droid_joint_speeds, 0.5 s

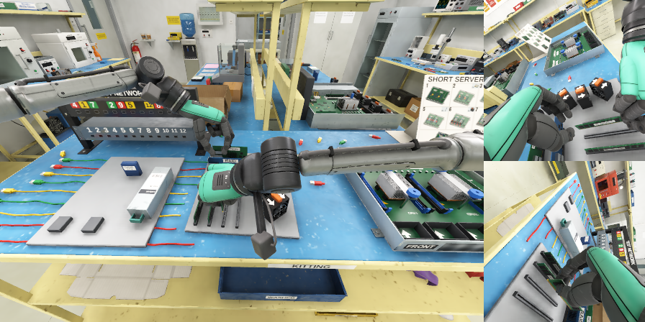R joints 108 37 -101 125 60 -46 6, 440 48 96, 48 -3 -87, 7 100 0, 0, tips 15 40 124, 23 54 125, 9 54 125, -10 40 61, -21 40 56. L joints 112 39 -101 78 138 -62 -45, 551 65 162, -15 -16 -98, -22 97 -12, 15, tips 15 -32 124, 24 -62 125, 7 -62 125, -10 -41 66, -21 -39 60. Torso joints 219. Base. Camera 160 1 431, 79 0 -62, 0 -100 0

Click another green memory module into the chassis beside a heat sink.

[0.17, 0.45, 0.05, 0.07, 0.62, 0.06, -0.71, 1.00, 0.000, 0.000, 0.002, 0.000, 0.000, 0.000, 0.000, 0.000, 0.000, 0.000, 0.001, -0.007, -0.001, 0.000, -0.004, -0.26, -0.86, 0.42, -1.24, -0.04, -0.64, -0.36, 0.85, 0.000, 0.000, 0.000, 0.000, 0.000, 0.000, 0.000, 0.000, 0.000, 0.000, 0.000, 0.000, 0.000, 0.000, 0.000, -0.001, 0.000, 0.000, 0.000]
